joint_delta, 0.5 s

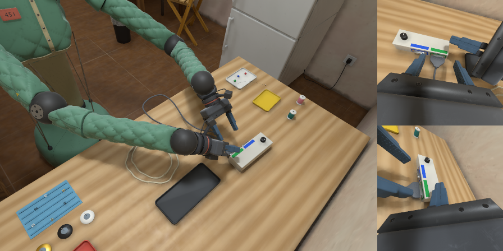R joints 63 -15 -43 40 -111 37 -89, 1044 392 100, 43 82 -38, 73 -7 69, 0. L joints 40 42 -29 96 29 -65 -150, 971 420 98, 79 4 -61, 5 -100 0, 70. Torso joints 596. Camera 1287 -70 826, -46 42 -78, 60 80 7

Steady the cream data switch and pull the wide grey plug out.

R502501498503499502506501 L502499502501502496498500 T485
